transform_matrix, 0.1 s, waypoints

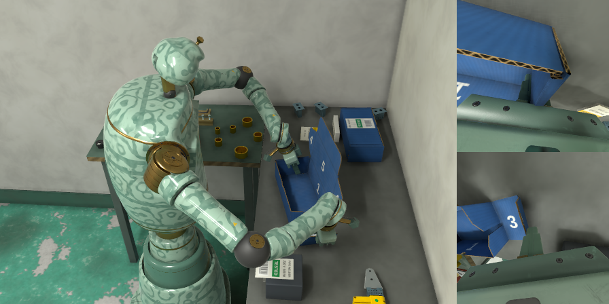R 514 -208 72, -3 29 -96, 9 -95 -29, 0. L 500 202 22, 35 4 -93, -9 100 1, 9. Base. Camera 260 -1200 1222, -2 79 -61, 100 -2 -5
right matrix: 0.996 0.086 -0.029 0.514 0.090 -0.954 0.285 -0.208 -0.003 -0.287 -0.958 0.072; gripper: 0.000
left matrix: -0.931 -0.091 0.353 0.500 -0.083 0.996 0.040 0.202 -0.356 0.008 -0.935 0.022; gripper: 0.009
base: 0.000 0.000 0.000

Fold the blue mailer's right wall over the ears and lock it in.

right matrix: 0.996 0.080 -0.044 0.513 0.091 -0.916 0.390 -0.188 -0.009 -0.393 -0.920 0.057
left matrix: -0.921 -0.091 0.378 0.501 -0.073 0.995 0.061 0.202 -0.382 0.029 -0.924 0.013; gripper: 0.000
